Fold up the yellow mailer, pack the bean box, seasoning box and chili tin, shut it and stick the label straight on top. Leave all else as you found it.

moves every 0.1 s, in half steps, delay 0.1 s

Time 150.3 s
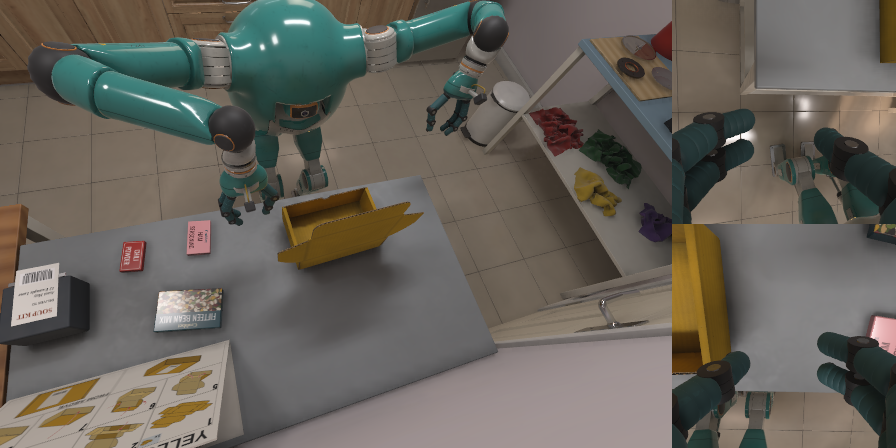C564 R476663328506599484406500466045t500468646i512530647m488530647e402611362 L596659401485592464406475478040t500529645i512473646m488472646e626634487

R481506477500502500500t500491500i500510500m500510500
R467510454502508500500t500483500i500518500m500518500
R452514432504512501500t500476500i500524500m500524500
R442516420506512501500t500475500i500527500m500527500
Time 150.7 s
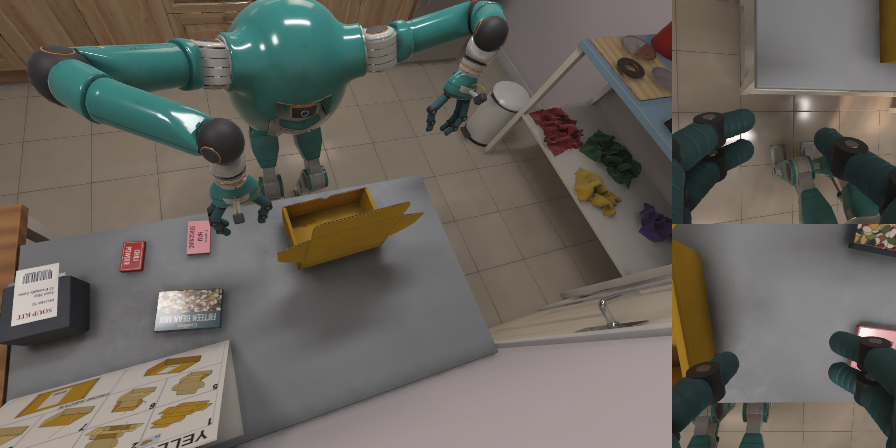C564 R468665316504599486404500472084t500449646i512550648m488550647e400614362 L596659401485592464406475478040t500529645i512473646m488472646e626634487

R438516416506514501500t500473499i500528499m500527499
R439516414506514503500t500473495i500528494m500526495
R437518411504514503500t500475491i500527489m500527489
R437518411504514503500t500480489i500519489m500520489
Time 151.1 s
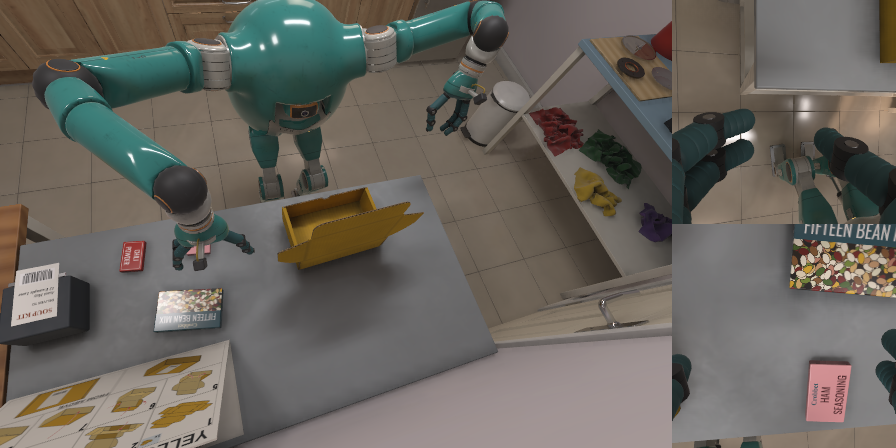C564 R454669297502600490402501483126t500417641i512584641m488583641e402618358 L596659401485592464406475478040t500529645i512473646m488472646e626634487

R439518414504514503500
R449524427504512503500t500493495
R458534443502508500500t500498498e525514480
R475544464500506500500 Le502506498
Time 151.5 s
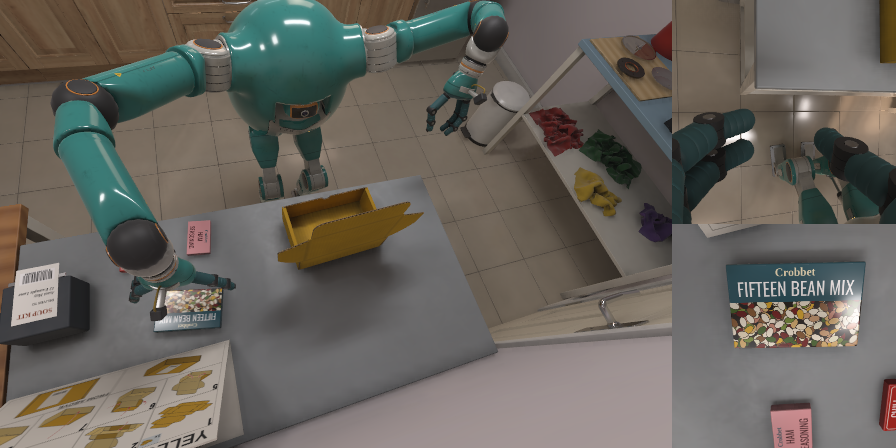C564 R444675282501600494400501490126t500408634i512591636m488591635e408622353 L596659400485592464406475478040t500529645i512473646m488472646e626634487

R489548482
R497540493
R500524498
R500512502
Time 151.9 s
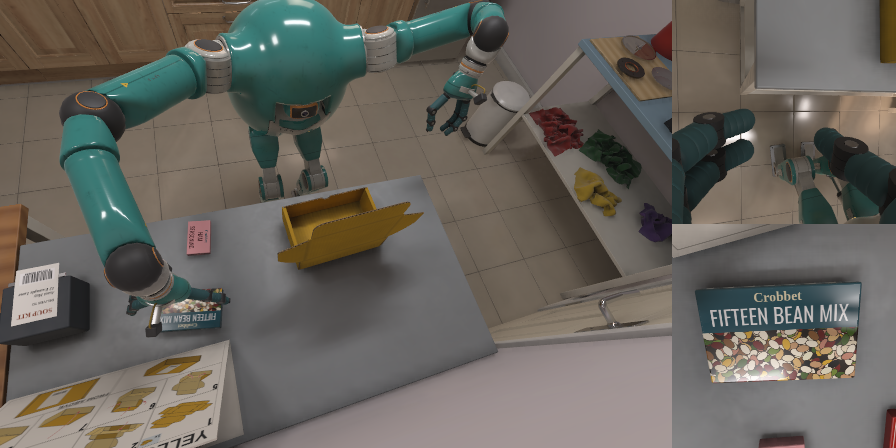C564 R443682281501600493400500491126t500408634i512591635m488591635e409625351 L596659400485592464406475478040t500529645i512473646m488472646e627634487

R500504502
hold
hold
R502510498
R505520497
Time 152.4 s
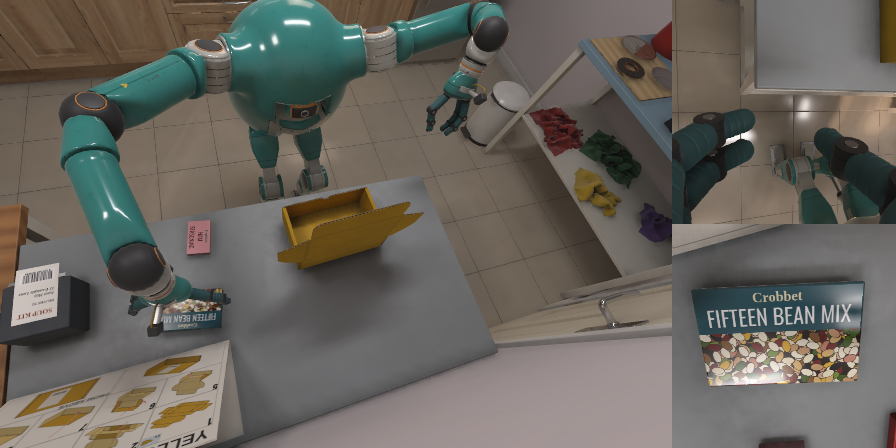C564 R443684281501600493400500491126t500408634i512591635m488591635e408625351 L596659401485592464406475478040t500529645i512473646m488472646e627634487

R505534495
R505546495500502500500
R503544496
R500534498
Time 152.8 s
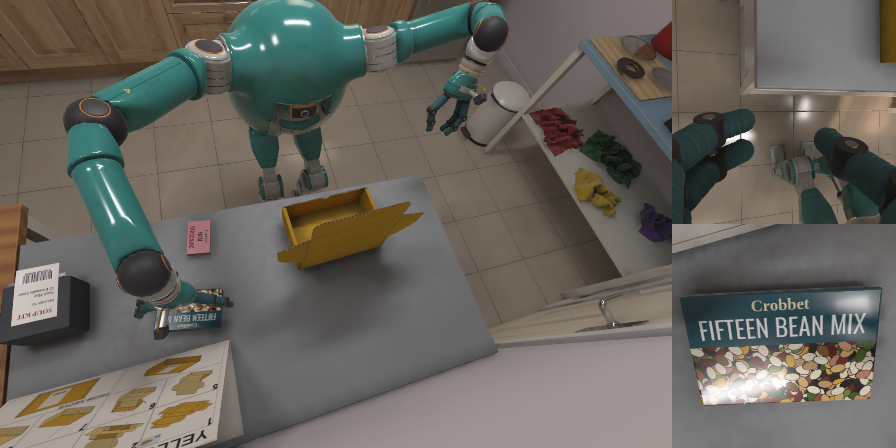C564 R444691280501600493400500492126t500408634i512591635m488591635e409629350 L596659400485592464406475478040t500529645i512473646m488472646e627634487

R500522500
R500514500
hold
R500502500
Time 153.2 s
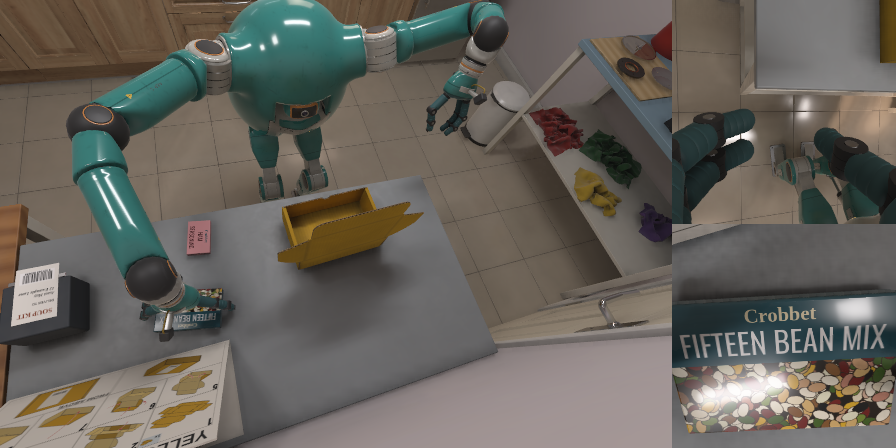C564 R444696279501600493400500492126t500408634i512591635m488591635e409630350 L596659400485592464406475478040t500529645i512473646m488472646e627634487

hold
R500500500
Rt500504503i500496503m500496503
Rt500512508i500488508m500488508
Rt500512508i500488508m500488508
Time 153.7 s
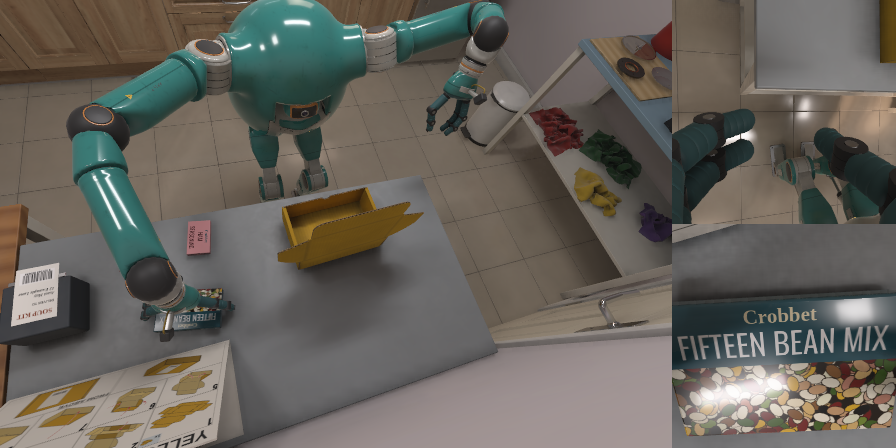C564 R444696279501600493400500492126t500415639i512585640m488585640e409630350 L596659400485592464406475478040t500529645i512473646m488472646e627634487

Rt500511507i500488507m500488507
Rt500510505i500489505m500489505
Rt500509503i500490503m500497501
Rt500501501i500498501
Rt500507503i500494503m500493503
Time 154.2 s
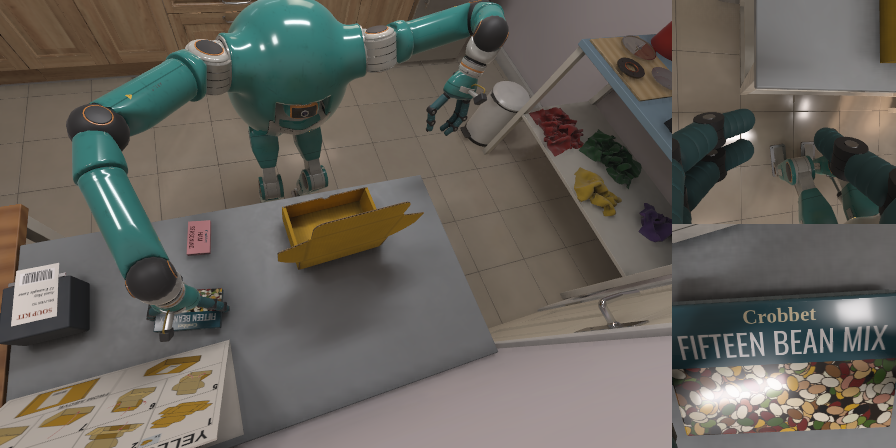C564 R444696279501600493400500492126t500422643i512577644m488577644e409630350 L596659401485592464406475478040t500529645i512473646m488472646e627634487

Rt500513505i500490504m500488505
Rt500514505i500489504
Rt500516505i500486505m500486505
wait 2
R500488500m500486505
R500468500
R499436504
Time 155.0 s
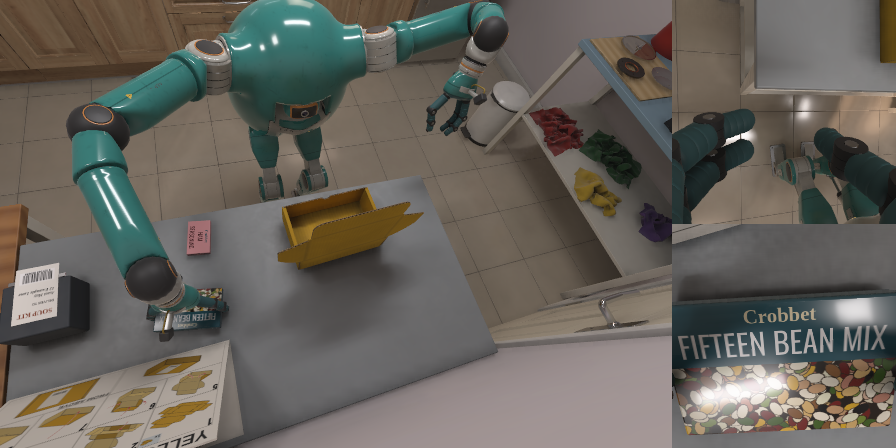C564 R444691280501600493400500492126t500422643i512577644m488577644e409629350 L596659400485592464406475478040t500529645i512473646m488472646e627634487

R500412510500498500500e500464512
R504406525500494500500e495454517
R514416541500492500500e484462522
R533440560500490500500e476474525
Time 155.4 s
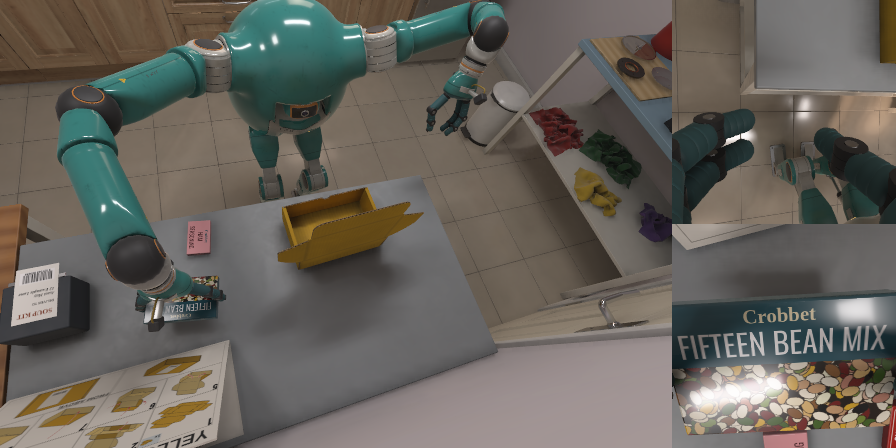C564 R446672287501600493401500487126t500422643i512577644m488577644e407621354 L596659400485592464406475478040t500529645i512473646m488472646e626634487

R551464577500486500500e476476525
R563478587502486500500
R569482592502486500500
R571486592502484500500
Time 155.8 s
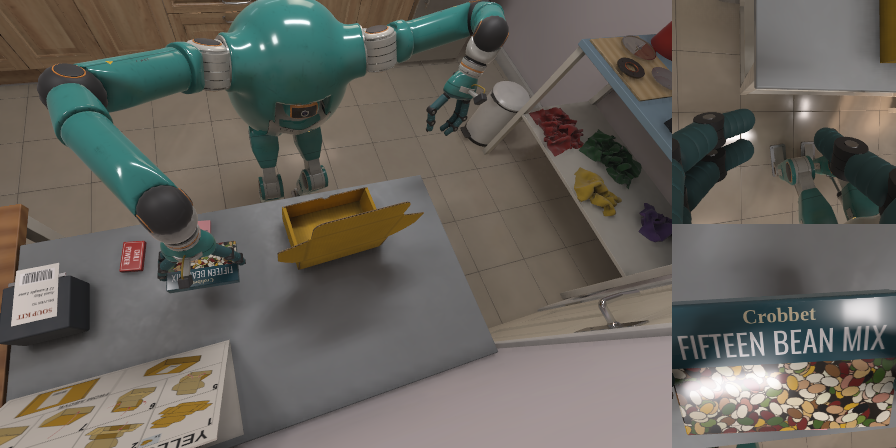C564 R458668304501600493402499478126t500422643i512577645m488577644e402617359 L596659400485592464406475478040t500529645i512473646m488472646e626634487

R571486590500486500500
R576488585500488500500
R581492575502490498500e531478493
R592498559502492498500e553474484
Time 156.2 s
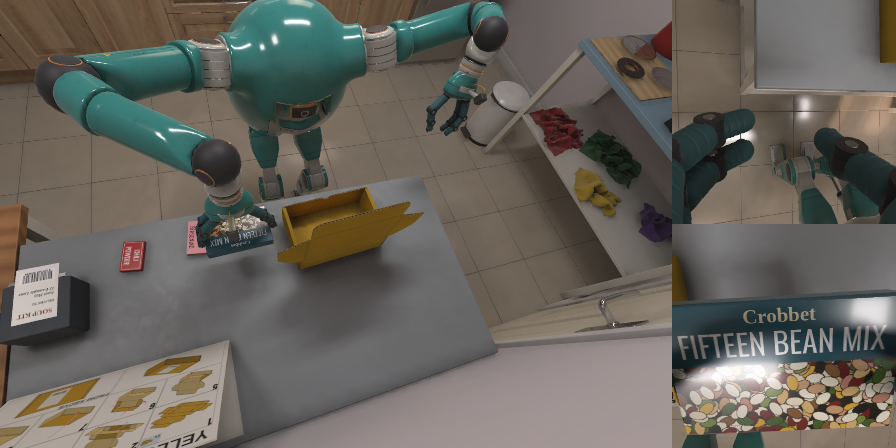C564 R477666324502600493405499468126t500422643i512577645m488577644e406613359 L595659400485592464406475478040t500529645i512473646m488472646e626634487

R603500542e573478475
R610502533e587482473
R613504528e595484476
R613504526e600486481
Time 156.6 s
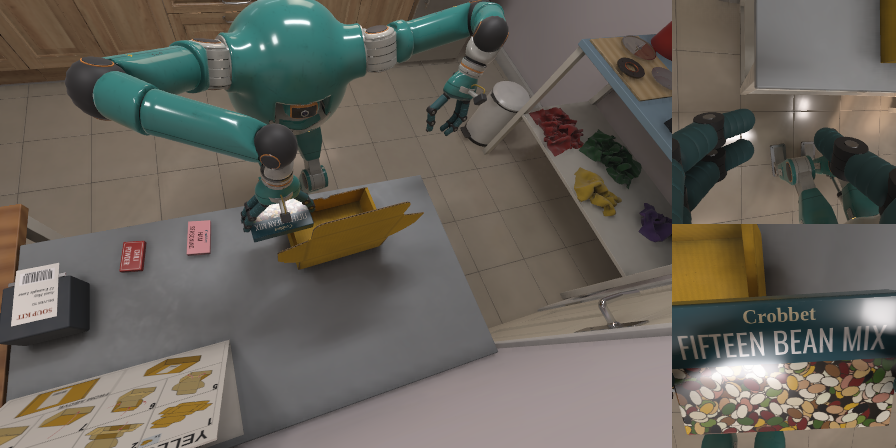C564 R498667331501600493406499467126t500422643i512577645m488577644e424608353 L596660400485592464406476478040t500529645i512473646m488472646e627634486

R611504525e601492485
R602512524e593500490
R590520522e584504495
R563538514e559512495
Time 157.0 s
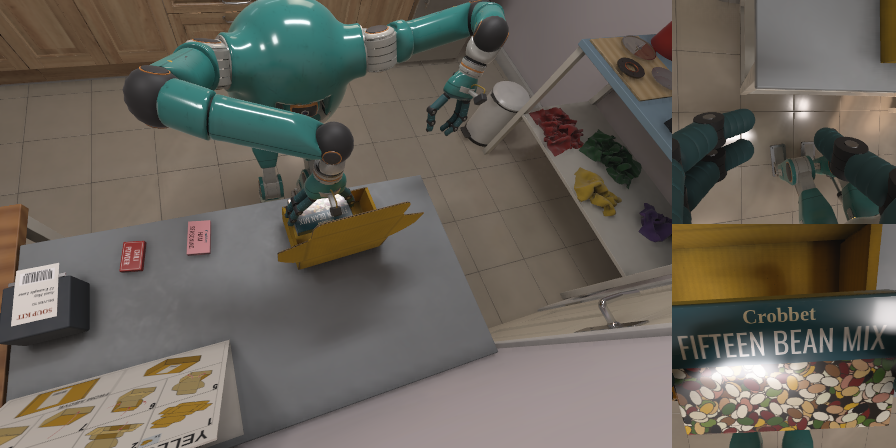C564 R523670337502600493406499467126t500422643i512577645m488577644e445608351 L596659400485592464406475478040t500529645i512473646m488472646e626634487

R536556506e536520491
R514570498
R505572497t500517506m500487505
R500568498
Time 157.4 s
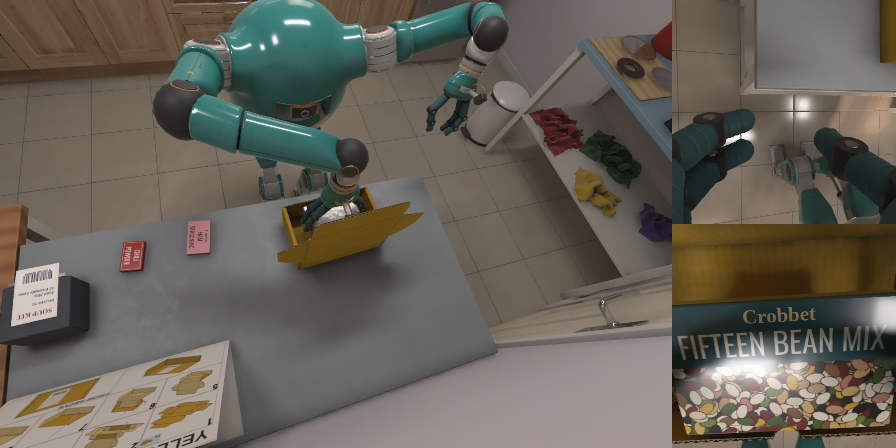C564 R526684337502600493406500467126t500422643i512577645m488577644e451614349 L595659400485592464406475478040t500529645i512473646m488472646e626634487

R500556498
R500540498
R500528500
R498518500
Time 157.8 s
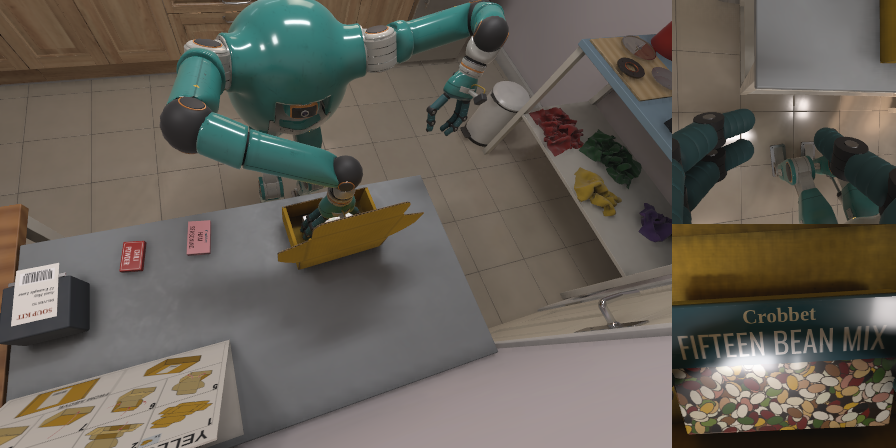C564 R526694337502600493406500467126t500422643i512577645m488577645e452618347 L596659400485592464406475478040t500529645i512473646m488472646e626634487

R498510500
R500504500
hold
hold
R500500500
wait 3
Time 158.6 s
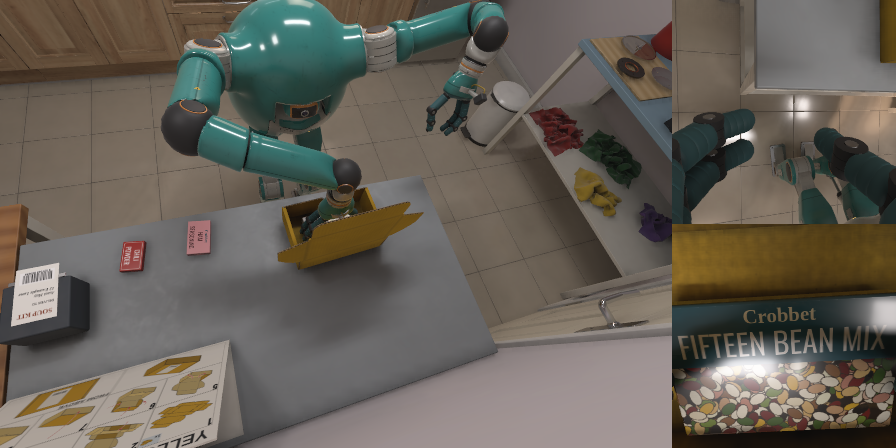C564 R526695337502600493406500467126t500421643i512578644m488578644e452619347 L596659400485592464406475478040t500529645i512473646m488472646e626634487

R500498500
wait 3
Rt500516506i500488505m500488505
R500500500t500508503i500495502m500494502
Rt500499500i500499500m500499500
Rt500498500i500501499m500501499
Rt500497499i500502498m500503498
Rt500498499i500504498m500504498
Rt500491493i500510494m500509494
Rt500493494i500508495m500507496
Rt500495497i500504498m500503498
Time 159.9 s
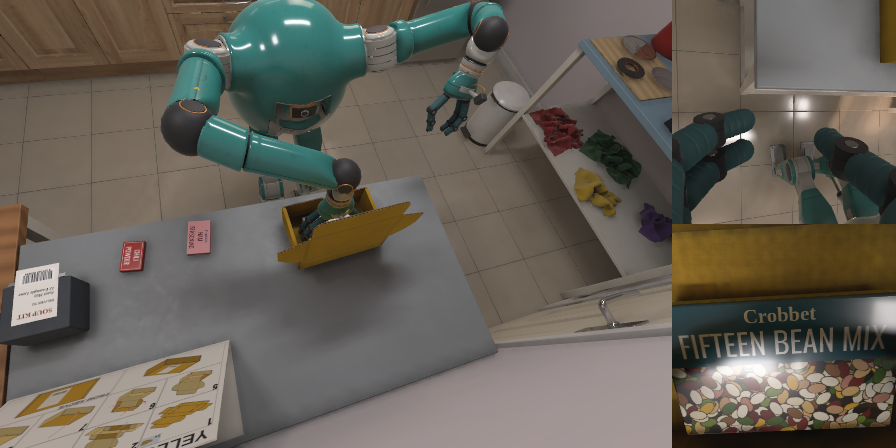C564 R526695337502600493406500467126t500414639i512584640m488584640e452619346 L596659400485592464406475478040t500529645i512473646m488472646e626634487

Rt500499500
Rt500501501
hold
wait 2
R500480500t500506504i500494504m500496503
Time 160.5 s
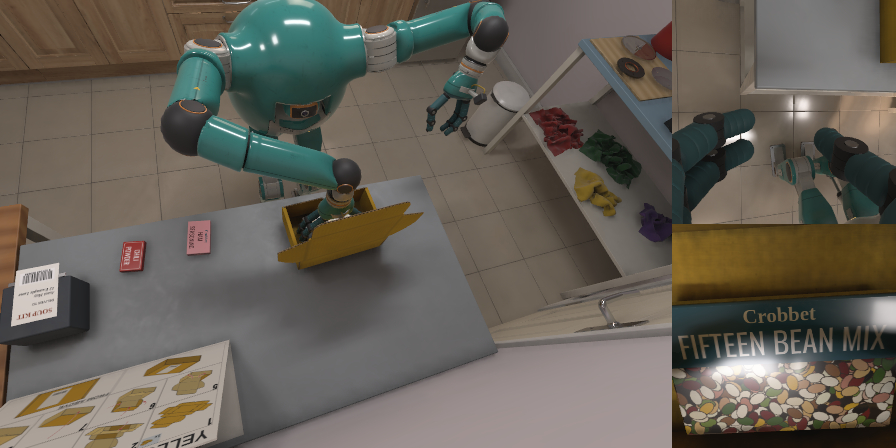C564 R526695337502600493406500467126t500412638i512586639m488586639e452619347 L596659400485592464406475478040t500529645i512473646m488472646e626634487

R498456500t500512507i500487507m500489507
R492436501496500499500t500512507i500487507m500488507
R482424501494500497500t500511504i500487504m500488505
R464414500490500496500t500508502i500489502m500488502
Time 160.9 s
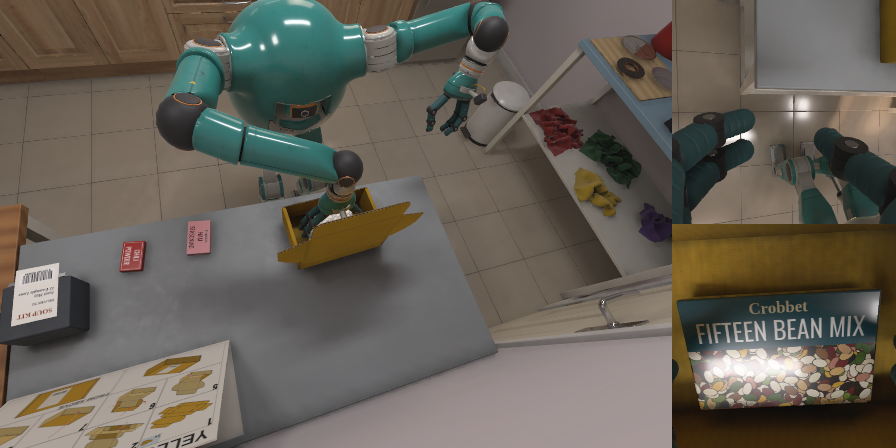C564 R524682337503599491406500467126t500425645i512573646m488574646e448613349 L596659400484592464406475478040t500529645i512473646m488472646e626634487

R444414497488500496500t500506501i500487501m500489501e434454524
R423436490490500498500t500503500i500489500m500488500e417466524
R404462481t500504500i500489500m500489500e404488519
R391480473498500500500t500509500i500490500m500489500e396506518
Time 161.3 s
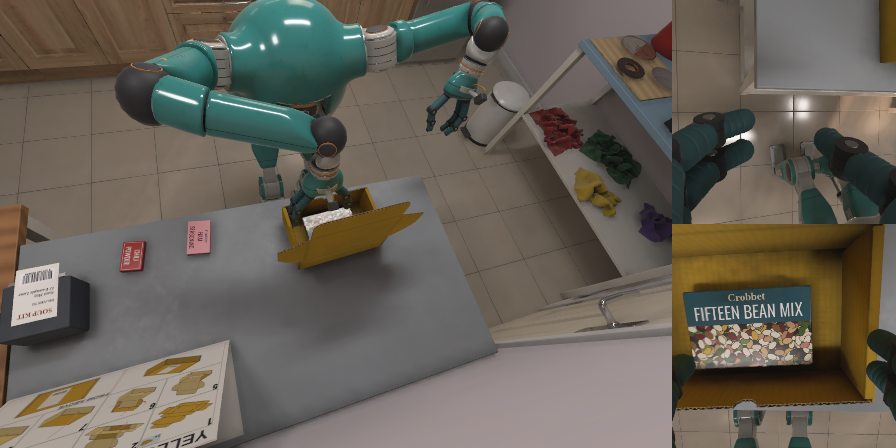C564 R508668334505598484406500467110t500431646i512558647m488559647e430606353 L596660401484592464406475478040t500529645i512473646m488472646e626634487

R383490470500500500500t500510500i500489500m500489500e391518522
R381494471t500510500i500496500m500496500e396522528
R381496471t500509500i500496500m500496500e404524534
R382500480502506502500t500509500m500497500e409526538
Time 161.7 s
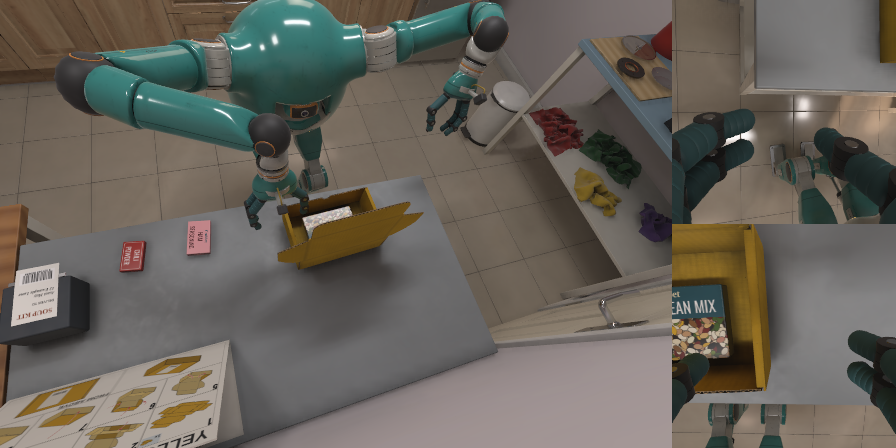C564 R485666328506598484406500467091t500442646i512550647m488551647e406611359 L596659400484592464406475478040t500529645i512473646m488472646e626634487

R380508488504512503500t500502500i500500499m500499500e414530543
R379514497506516503500t500502500i500495500m500495500e418534548
R382518504506518503500i500499500m500498500
R396526506506518503500t500502500m500500499
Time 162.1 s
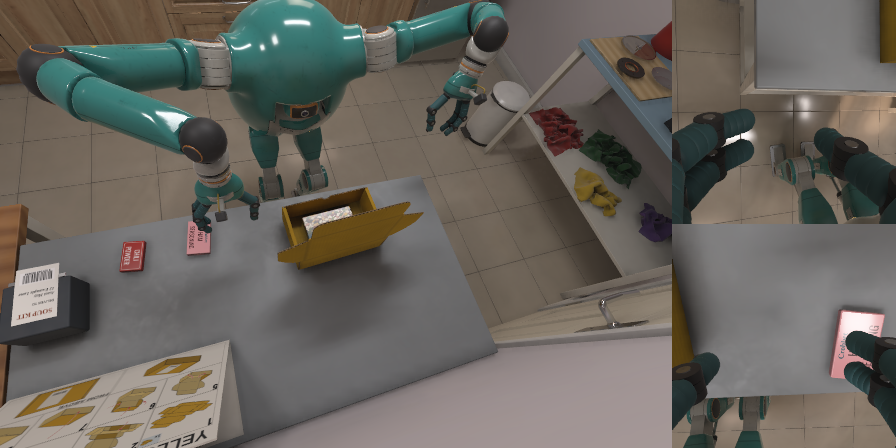C564 R458668326504599486403500476083t500447646i512547647m488548647e387619370 L596659400484592464406475478040t500529645i512473646m488472646e626634487

R412536507506518503500t500508500i500495500m500495500
R441546503506512503500t500503500i500501500m500501500
R469552501t500505500i500497500m500496501
R490544500500502500500t500499500i500503500m500502500
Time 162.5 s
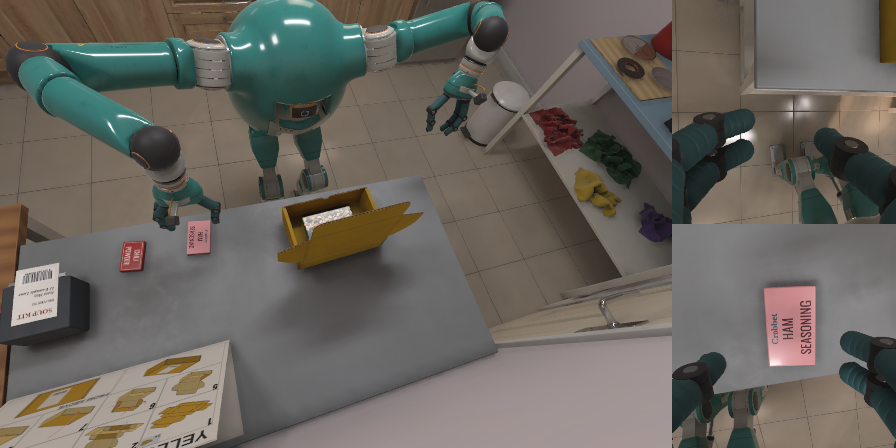C564 R441678326501599490401500486076t500452646i512546647m488546647e379625376 L595659401485592464406475478040t500529645i512473646m488472646e626634487

R498528502
R500512500
R500504500
hold
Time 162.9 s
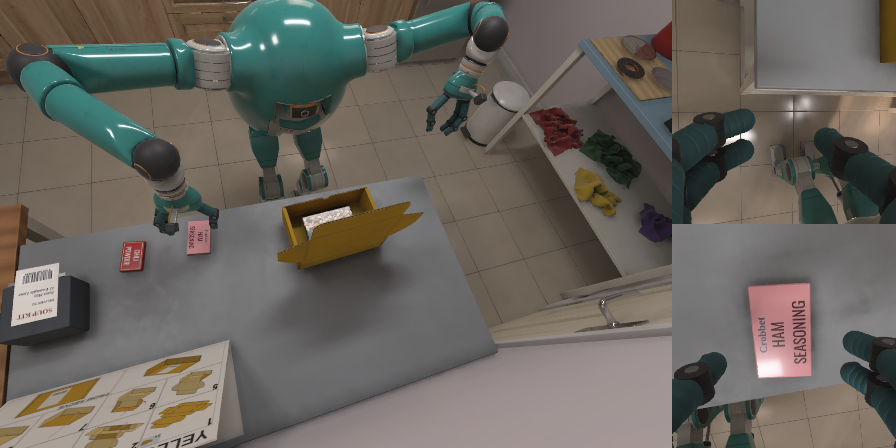C564 R440682326501599489401500487078t500452646i512547647m488547647e379626377 L596659400485592464406475478040t500529645i512473646m488472646e626634487

hold
R502510498
R503522496
R501536494500498500500
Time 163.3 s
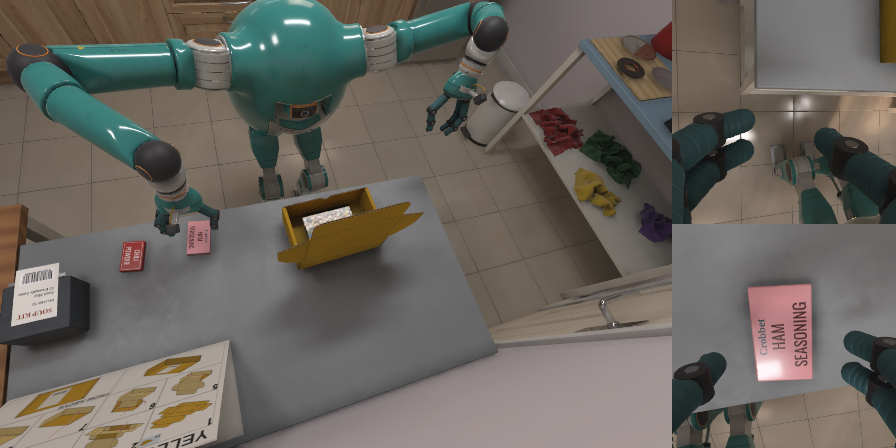C564 R441685326501599489401500487078t500452646i512548647m488547647e379626376 L596659401485592464406475478040t500529645i512473646m488472646e626634487

R501546494
R501544494
R501536496
R500524498
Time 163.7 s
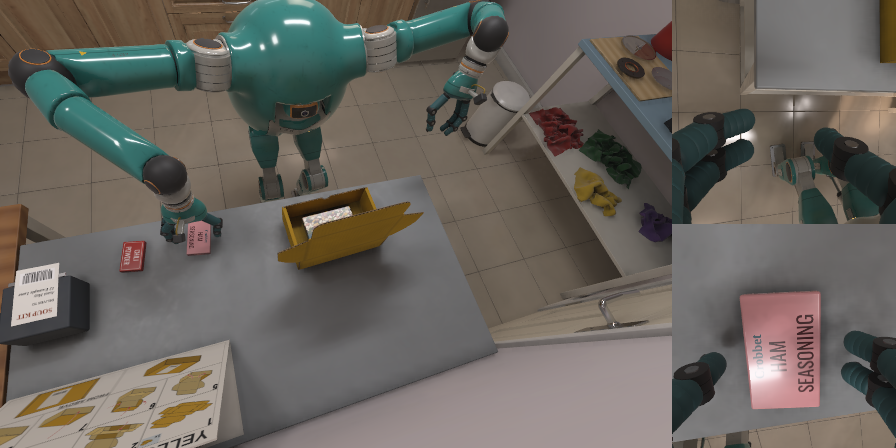C564 R441695325501599490401500486078t500452646i512548647m488547647e380627375 L596659400485592464406475478040t500529645i512473646m488472646e626634487

R500514498
R500506498
hold
R500502500
hold
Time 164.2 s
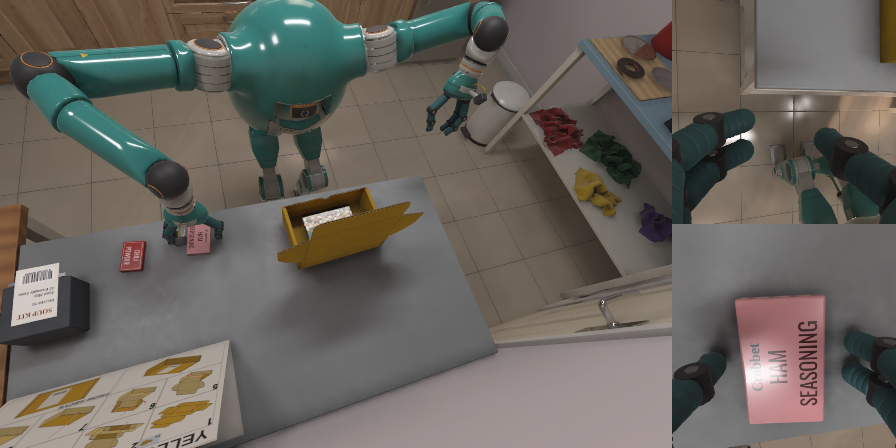C564 R441696325501599489401500486078t500452646i512548647m488547646e380627374 L596659401485592464406475478040t500529645i512473646m488472646e626634487

Rt500504499i500496499m500496500
Rt500512499i500489499m500488500
Ri500488500
Rt500511500i500488500m500488500
Rt500511500i500488500m500488500
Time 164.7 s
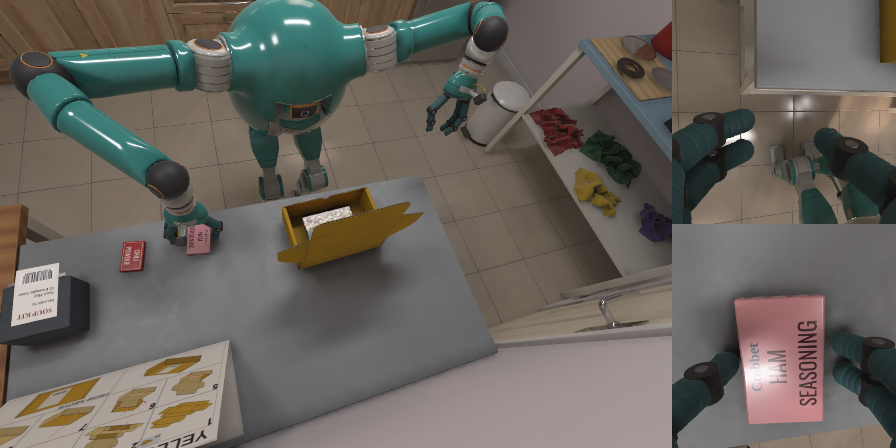C564 R441696325501599489401499486054t500464645i512535646m488537646e380627374 L596659401485592464406475478040t500529645i512473646m488472646e626634487

Rt500501500i500499500m500499500
Rt500504499i500496499m500497500
Rt500509498i500492499m500495500
Rt500513497i500490498m500492499
hold
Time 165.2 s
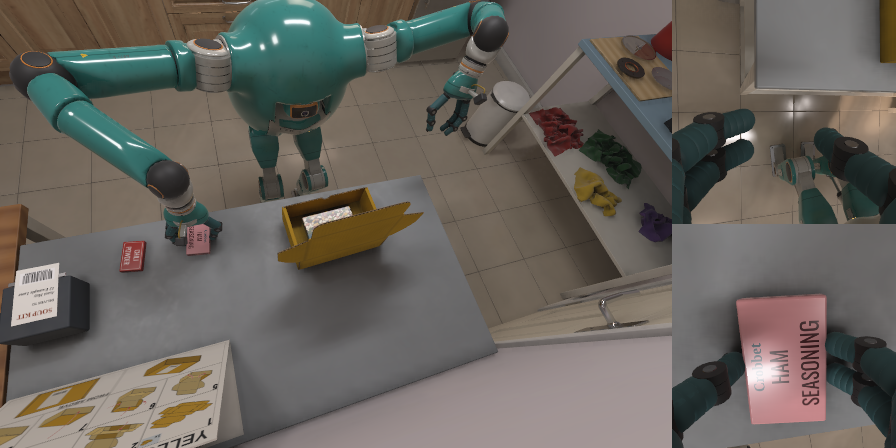C564 R441696325501599489401499486050t500467645i512534646m488535646e380627374 L596659401485592464406475478040t500529645i512473646m488472646e626634487

Rt500513498i500487498m500490499
hold
Rm500490499
R500500500t500513497
R500488500
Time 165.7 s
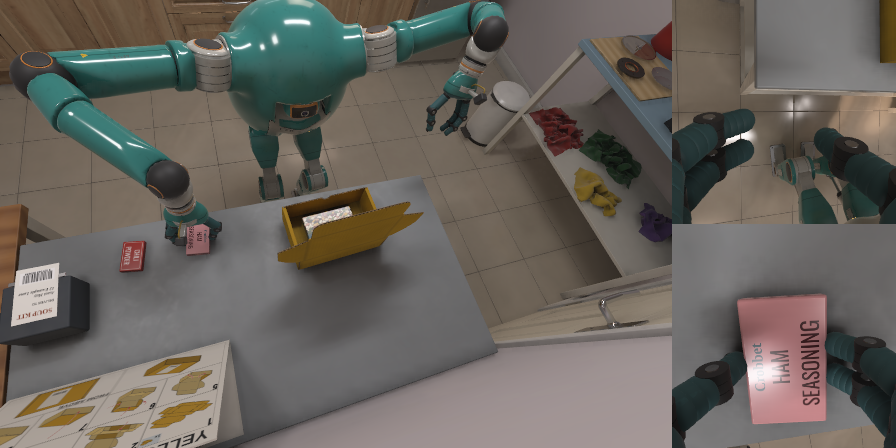C564 R441696325501599489401499486049t500467645i512534646m488534646e380627374 L596659401485592464406475478040t500529645i512473646m488472646e626634487

R500470500
R500440498
R504414499500498500500
R516408500502494500500e513474496
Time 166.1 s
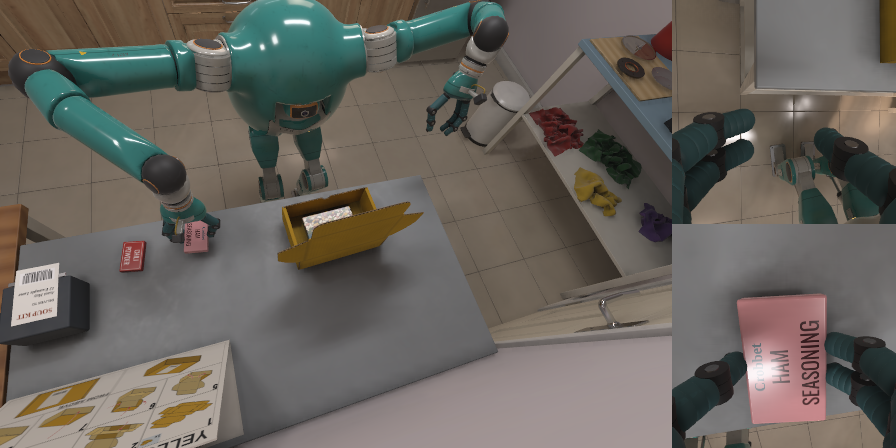C564 R441683325501599489401500485049t500467645i512534646m488534646e380626375 L595659400485592464406475478040t500529645i512473646m488472646e626634487

R535416499502492500500
R563438498500488500500
R587460497500486500500
R604474498500484500500
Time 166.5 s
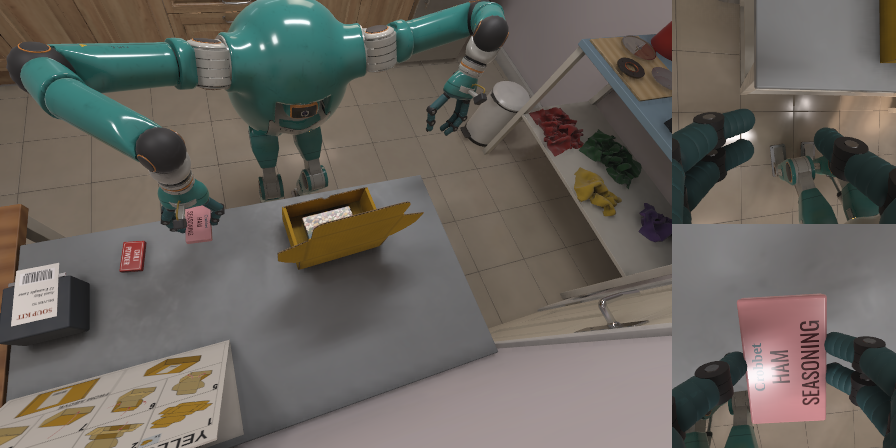C564 R454669325502599490403500477049t500467645i512534646m488534646e388619369 L595659401485592464406475478040t500529645i512473646m488472646e626634487

R611482501500484500500e578462451
R612488507500488500500e584464456
R611492513500492500500e585470461
R610498519e586476465
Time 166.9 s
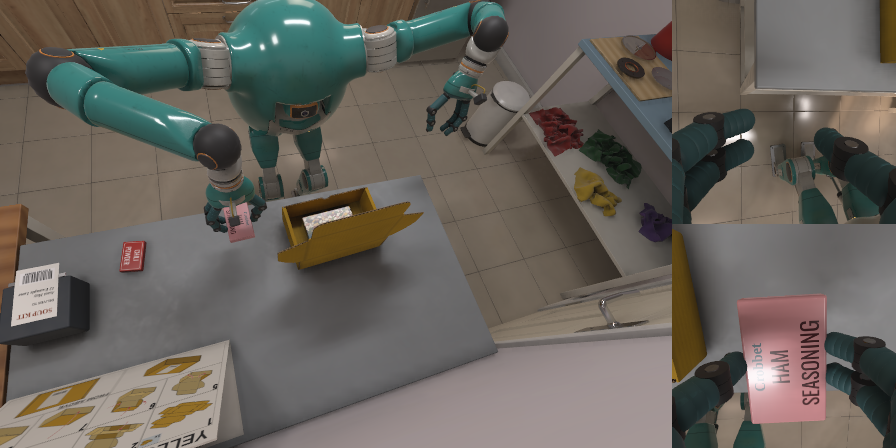C564 R476666326502599490405499468049t500467645i512534646m488534646e407611359 L596659400485592464406476478040t500529645i512473646m488472646e626634487

R612504523500498498500e589478471
R611506525
R611504525
R609506527
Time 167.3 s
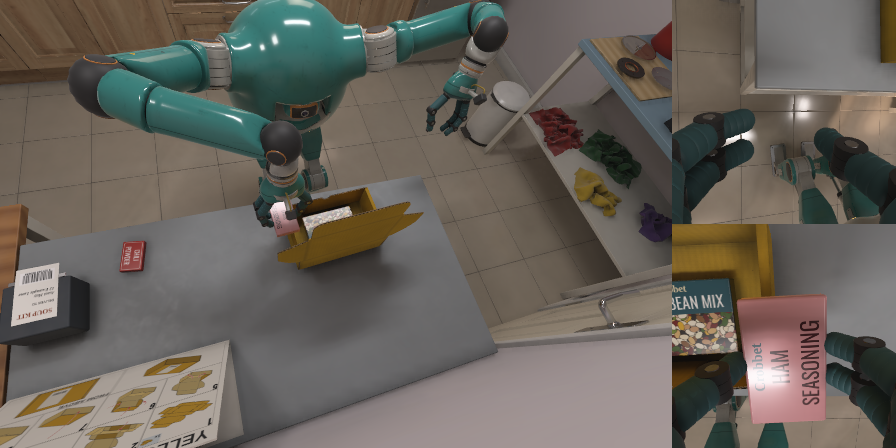C564 R504667332503600491406499467049t500467645i512534646m488534646e428607353 L596659400485592464406476478040t500529645i512473646m488472646e627634486

R605510526e596492493
R590520520
R567534512
R540554504
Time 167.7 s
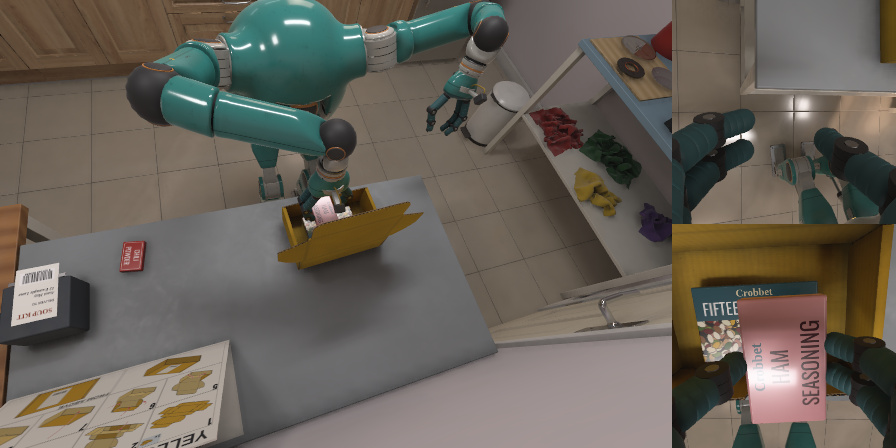C564 R524671337503600491406499467049t500467645i512534646m488534646e447608352 L596659401485592464406475478040t500529645i512473646m488472646e627634487

R516566499
R505564497
R500556498
R500542500
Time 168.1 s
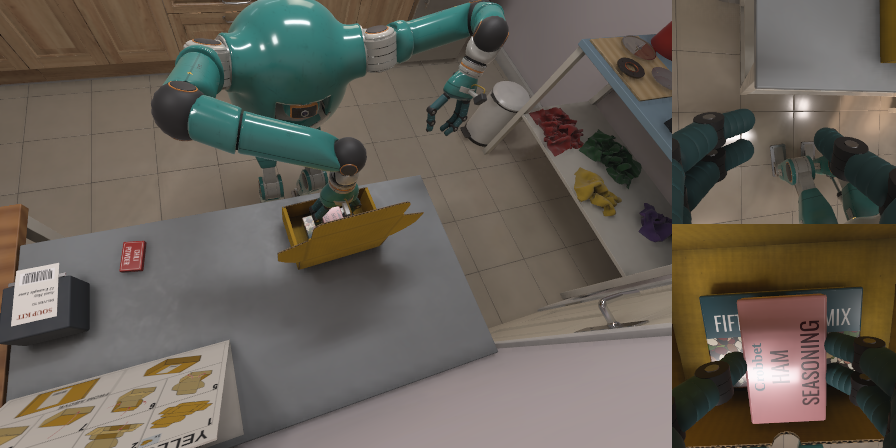C564 R526685337503599490406500467049t500467645i512534646m488534646e450614349 L596659400485592464406475478040t500529645i512473646m488472646e626634487

R500530500e505508497
R500518500e502500500
R500510500
hold
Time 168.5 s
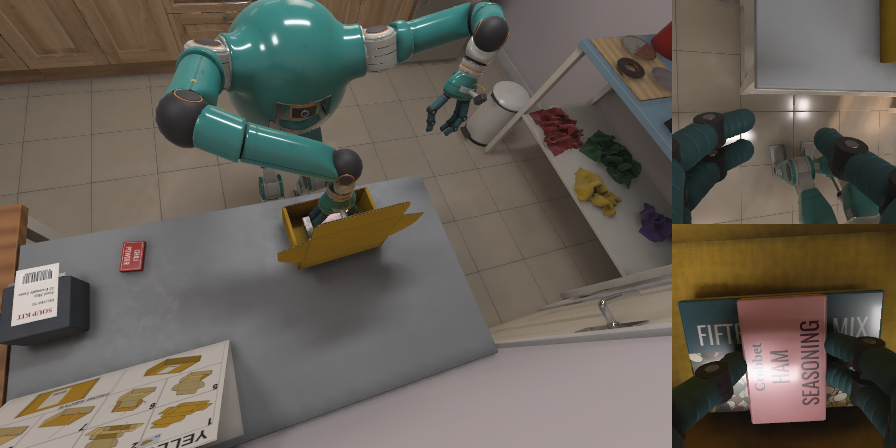C564 R526689337503599490406500467049t500467645i512534646m488534646e451615348 L595659401485592464406475478040t500529645i512473646m488472646e626634487

hold
R500500500
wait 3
Rt500511498i500489499m500492499
Rt500505499i500496499m500497499
Rt500499500i500501500m500501500
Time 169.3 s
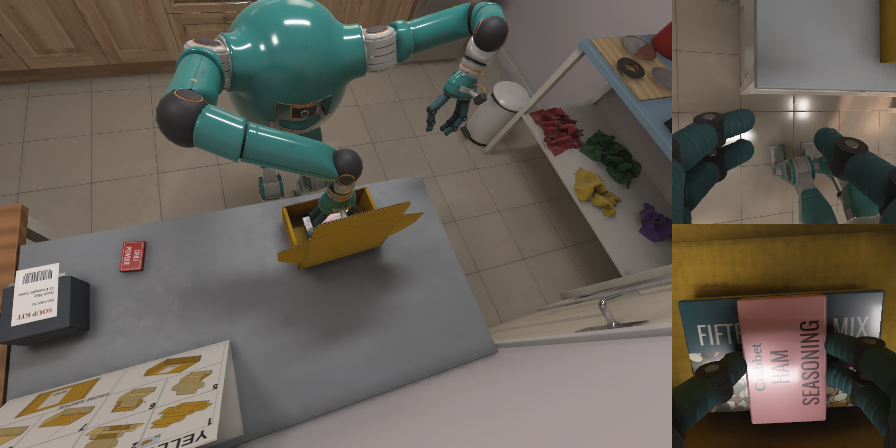C564 R526689337503599490406500467052t500466646i512535647m488535646e451615348 L596659401485592464406475478040t500529645i512473646m488472646e626634487

Rt500498500i500502500m500502500
Rt500497500i500503500m500503500
Rt500497500i500504500m500504500
Rt500490500i500509500m500510500
Rt500491500i500506500m500511500
Rt500494500i500504500m500510500
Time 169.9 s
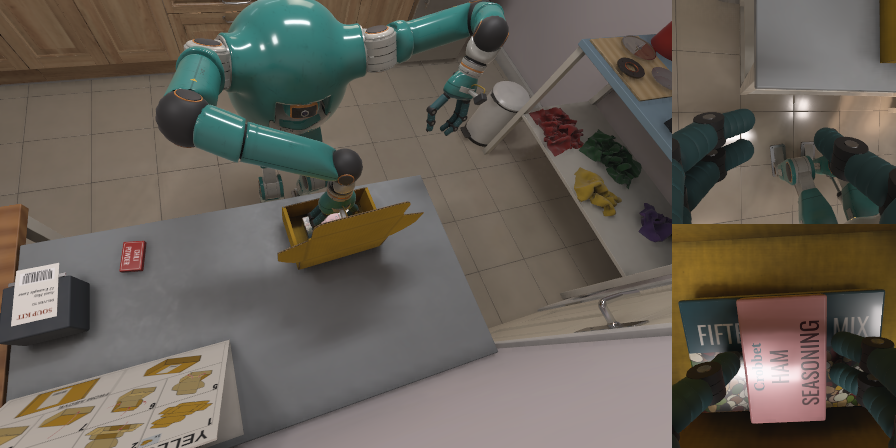C564 R526689337503599490406500467068t500457646i512542647m488543646e451615348 L596659401485592464406475478040t500529645i512473646m488472646e626634487

Rm500507500
Rm500503500
Rm500499500
Rm500497500
hold
Rm500497500
Rt500499500i500501500
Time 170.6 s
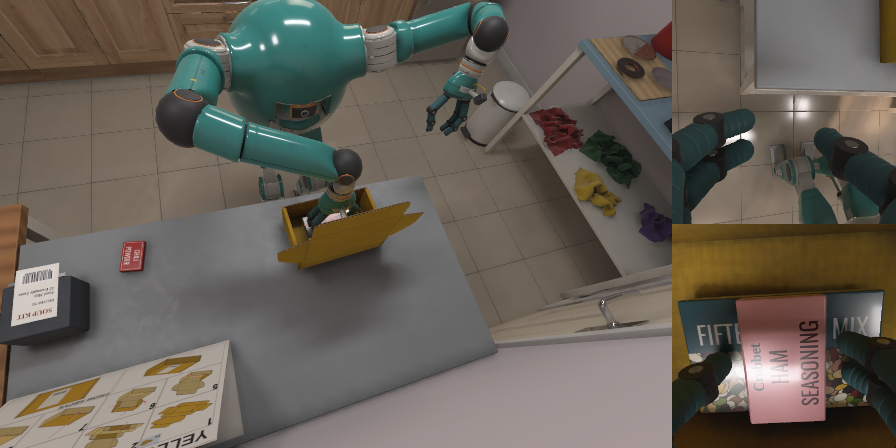C564 R526689337503599490406500467071t500456646i512543647m488546646e451615348 L596659400485592464406475478040t500529645i512473646m488472646e626634487

R500484500
R498464500
R492444501496500499500m500499500
R481434503494500499500
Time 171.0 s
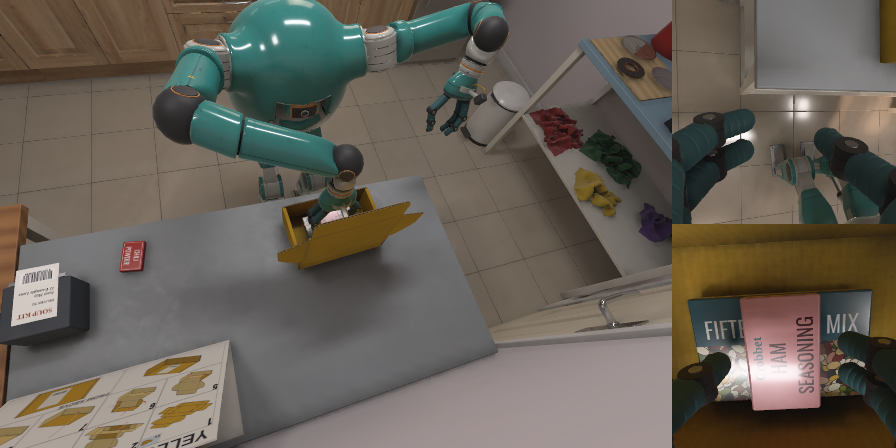C564 R525682337504599489406500467072t500455646i512543647m488545646e449612349 L596659400485592464406475478040t500529645i512473646m488472646e626634487

R460432500492500497500
R436434494492500497500
R415450487494500499500e414478519
R400472478e406490520
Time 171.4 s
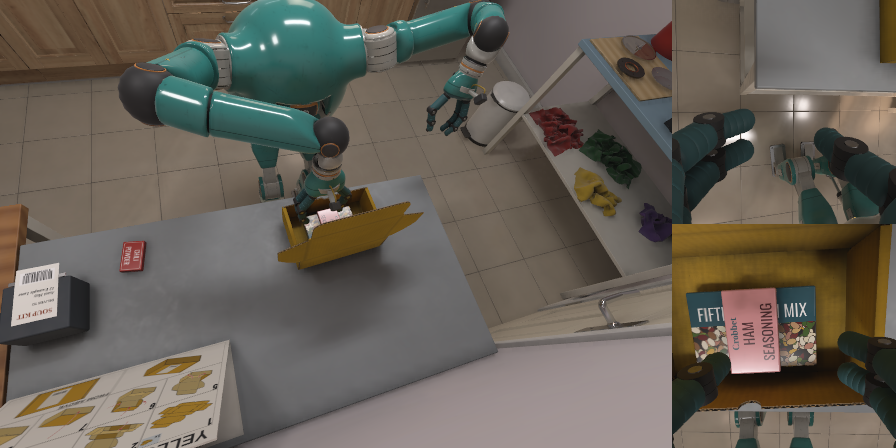C564 R512668335506598484406500467072t500455646i512544647m488545646e434606353 L596659401484592464406475478040t500529645i512473646m488472646e626634487

R393486473
R389492471
R387496472
R389496473e408522532
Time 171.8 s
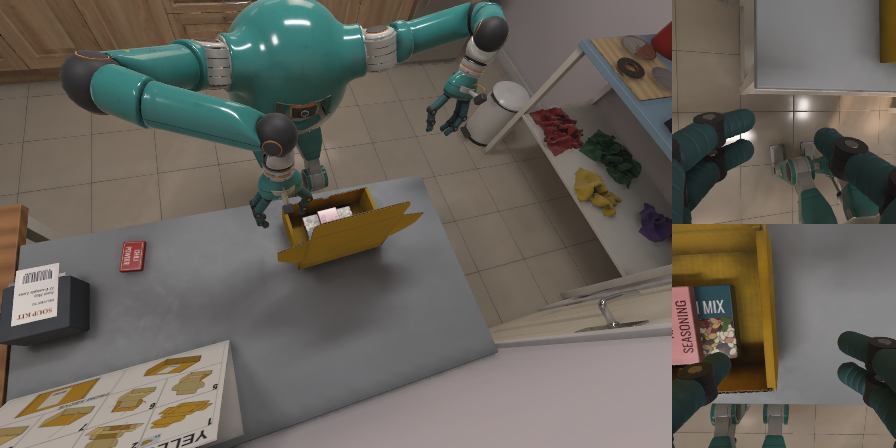C564 R488666329506599484406500467072t500455646i512544647m488545646e411609357 L596659400484592464406475478040t500529645i512473646m488472646e626634487

R389498473500502500500e415522537
R389500475502504500500e419528540
R386504478504508503500e427530541
R386508480502510502500
